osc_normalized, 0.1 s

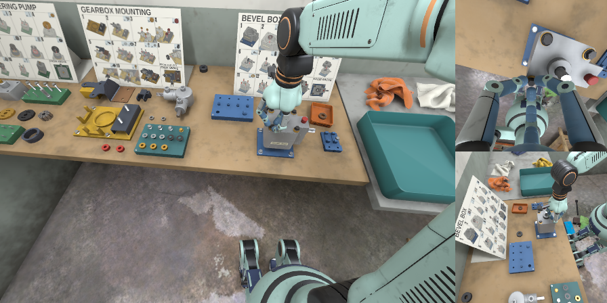R 403 72 149, 0 0 -100, -32 -95 0, 14, tips 0 -15 147, 13 7 147, -13 8 147. Camera 48 210 560, 53 0 -85, 0 -100 0

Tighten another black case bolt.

[0.000, 0.000, 0.000, 0.000, -0.001, 0.355, 0.79, 0.000, 0.000, 0.000, 0.000, 0.000, 0.000, -0.009, 0.005, 0.002]
